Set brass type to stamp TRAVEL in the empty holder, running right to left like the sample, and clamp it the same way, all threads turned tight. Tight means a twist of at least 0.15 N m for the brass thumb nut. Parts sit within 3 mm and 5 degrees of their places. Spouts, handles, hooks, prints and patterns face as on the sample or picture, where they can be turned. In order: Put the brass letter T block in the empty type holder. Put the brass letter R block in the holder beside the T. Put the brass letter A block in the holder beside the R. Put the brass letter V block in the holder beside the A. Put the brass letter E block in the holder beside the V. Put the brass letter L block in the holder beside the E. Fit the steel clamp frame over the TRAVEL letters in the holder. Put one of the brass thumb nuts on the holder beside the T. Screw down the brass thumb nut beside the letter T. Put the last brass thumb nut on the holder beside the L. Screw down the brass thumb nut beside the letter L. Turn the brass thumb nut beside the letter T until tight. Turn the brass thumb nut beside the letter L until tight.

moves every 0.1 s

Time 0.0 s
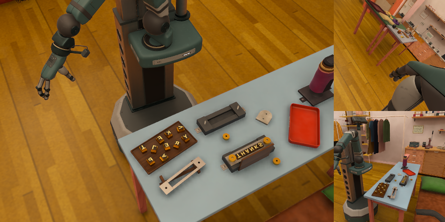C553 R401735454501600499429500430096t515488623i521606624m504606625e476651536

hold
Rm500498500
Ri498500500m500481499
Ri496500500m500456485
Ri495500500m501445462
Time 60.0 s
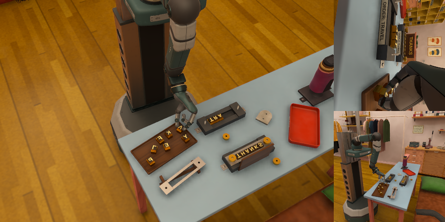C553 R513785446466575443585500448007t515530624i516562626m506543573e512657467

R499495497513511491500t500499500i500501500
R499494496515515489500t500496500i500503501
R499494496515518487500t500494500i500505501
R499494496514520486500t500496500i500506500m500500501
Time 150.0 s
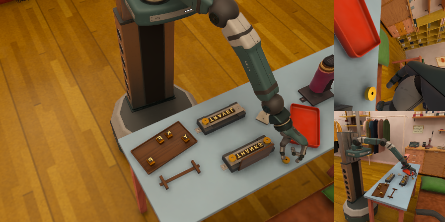C553 R614781408490587451597498476021t515522624i515572625m506543574e545675485

R499498503491490505500
R499499502495494503500
R499499500498498501500
hold
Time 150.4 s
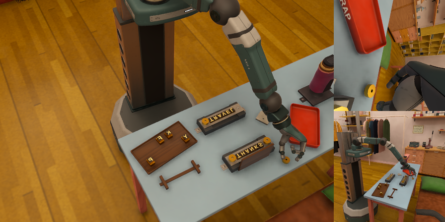C553 R614781409491582443599501485021t515522624i515572625m506543574e546674485

R500500500
R500502501
R499510506
R498518509500499500500
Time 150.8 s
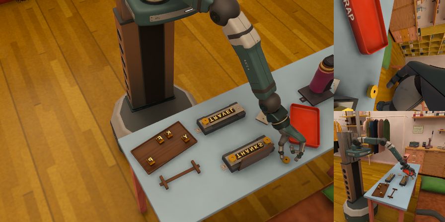C553 R613783410491582443599501486021t515522624i515572625m506543574e546675485

R498521508
R499518503
R500511501
R500504500
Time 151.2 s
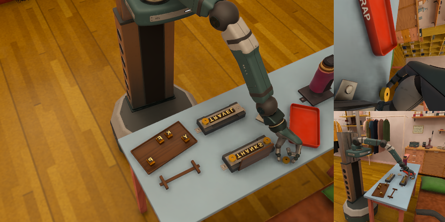C553 R613790411491582443599501486021t515522624i515572625m506543574e546680486

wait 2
Rt500504500i500497500
hold
Rt500504500i500497500
Rt500503500i500497500
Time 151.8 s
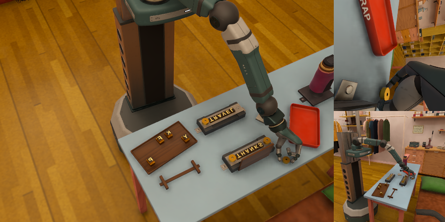C553 R613789411491582443599501486016t516525624i516569625m506543574e546680486

Rt500503500i500497500
Rt500503500i500497500
Rt500499500i500501500
Rt500503499i500497499
Rt500506499i500494499m500500497
Rt500504499i500495499
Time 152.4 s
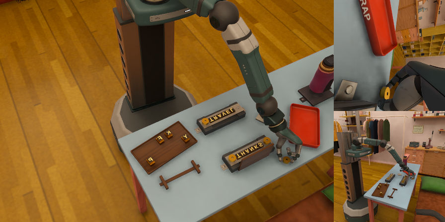C553 R613790411491582443599501486013t515527624i515567625m507543572e546680486

R500493500i500497500m500500497
R500482500i501497499m500500497
R500467500t500504499i501496499m500500497
R499454501m500500497
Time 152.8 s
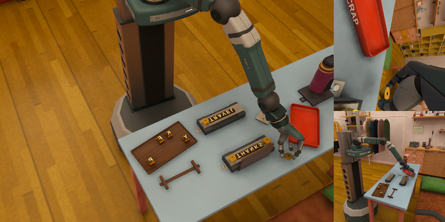C553 R613780412492581443599501486013t515527624i516567625m507544569e546673486

R495451508t500506499i500495499m500500497
R486459520t500507499i500494499m500500497
R478473532500499500500t501508499i501493499m500500497
R472487540i501491498
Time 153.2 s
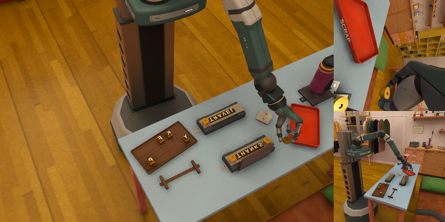C553 R608766419492581442599500487012t515528624i515567625m507544565e545652489

R469497544501498501500t500509498i501490498m500501498
R468500545501498501500t500510498
R468501546i501490498m500501498
R468501546500498500500
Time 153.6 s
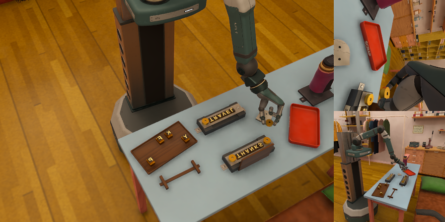C553 R594765440494582443599500490012t515528624i515566625m507545563e543640493

R468501546500498500500
R468501546500498501500
R469501545500497501500
R470502544500497501500
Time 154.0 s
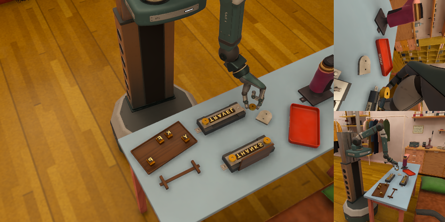C553 R580765459496581442600500494012t515528624i515566625m507545562e542633497

R473509538501498500500
R480518529501498500500
R488524518
R494524508
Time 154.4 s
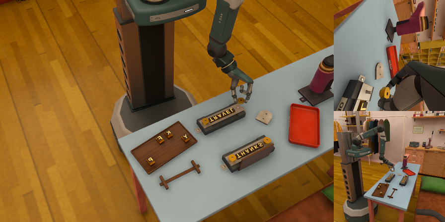C553 R573772470497582442600501496012t515528624i515566625m507545562e545638498

R498518502
R500509500
hold
hold
hold
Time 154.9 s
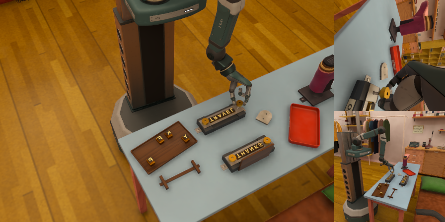C553 R573776470497582442600501496012t515528624i515566625m507545562e547642496

R499501500
R499503499
R499505499500501499500
R499505499
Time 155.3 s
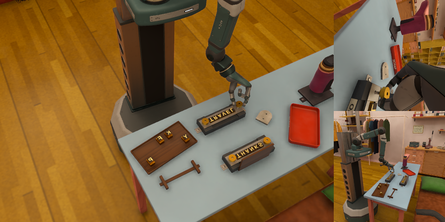C553 R573778470497582443600500496012t515528624i515566625m507545562e547644496

R499506500
R500505500
R500505500
R500505500
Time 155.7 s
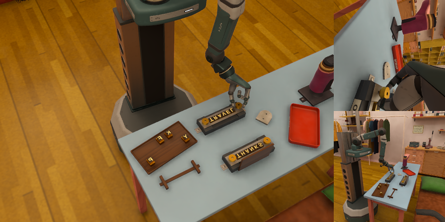C553 R572780470498582442600500496012t515528624i515566625m507545562e548646495

hold
hold
R500500500
hold
hold
hold
R500500500
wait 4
Rt500506499i501495499
Rt500501500i500499500
Rt500498500i500502500
Rt500496500i500504500
Rt500496500i500504500
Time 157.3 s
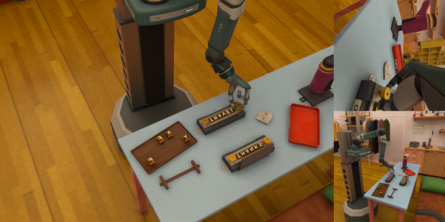C553 R572780470498582442600500496016t514525625i515568626m507545562e548647495

hold
Rm500499505
Rm500499506
R500499500502502500500m500501507
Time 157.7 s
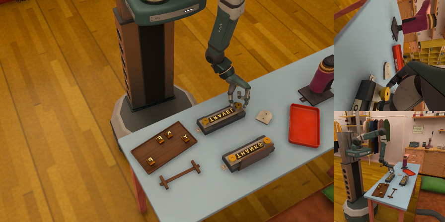C553 R572780470498582443600500496019t514523625i515571626m507544566e548647495

R501498500506505500500t501500500m500500506
R502498499511509499500m500500502
R502498498515513498500m499500502
R501498497516517496500m499500502
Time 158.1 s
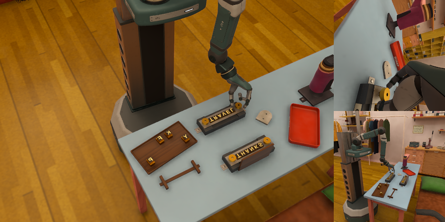C553 R573780470493589455599500484020t515523625i515571626m507544571e547643495

R500498496517519495500
R500498496516520495500m500500502
R500499497515520494500m500500502
R500499497514521493500
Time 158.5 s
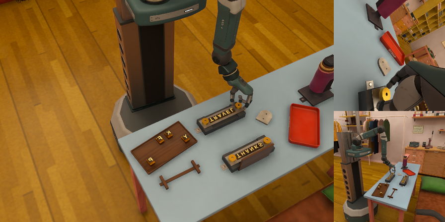C553 R573779469490597480590500457020t515523625i515572626m506544573e544640495

R499499497513521492500
R498500498511519492500
R498500498508515493500
R499500499505510495500
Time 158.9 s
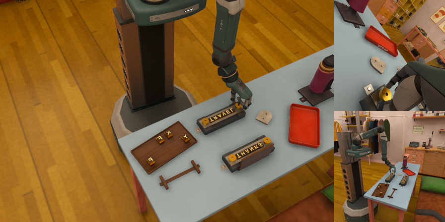C553 R573779469498600498575500434020t515523625i515571626m506544574e543639493

R499500499502505498500
hold
R500500500500500500500
hold
R496500501
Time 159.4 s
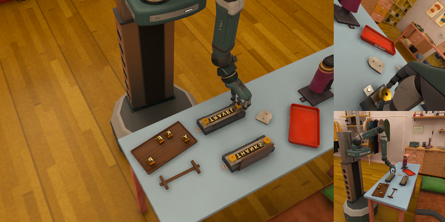C553 R573779469500600500572500431020t515523625i515571626m506544574e542639493

R489499502500502500500
R487499498500503500500
R493499490500503500500
R502500486i501497500
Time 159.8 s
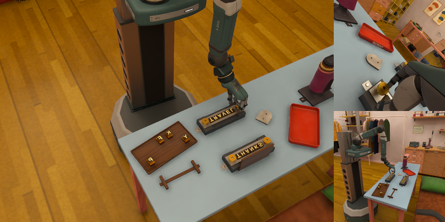C553 R569779468500600500570500429020t515523625i515572626m506544574e541639492

R512500489500499500500
R517500498500497500500i500499500
R518500508500496500500
R514500515500495500500
